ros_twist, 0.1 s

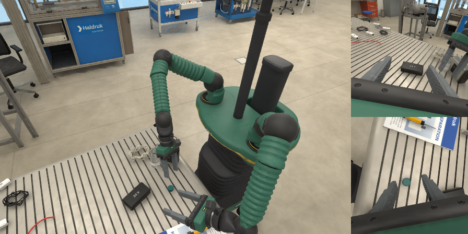R 457 63 135, 7 41 -91, 89 38 24, 56. L 542 256 247, 48 -81 -35, -88 -47 -10, 82. Base. Camera 728 604 1009, -36 -66 -66, -88 47 1

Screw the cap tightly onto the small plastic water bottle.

right_twist: {linear: {x: 0.015, y: -0.011, z: -0.117}, angular: {x: -0.30, y: 0.02, z: 0.04}}
right_gripper: {position: 0.056}
left_twist: {linear: {x: 0.027, y: -0.116, z: -0.112}, angular: {x: 0.07, y: 0.18, z: -0.67}}
left_gripper: {position: 0.077}
cmd_vel: {linear: {x: 0.000, y: 0.000}, angular: {z: 0.00}}
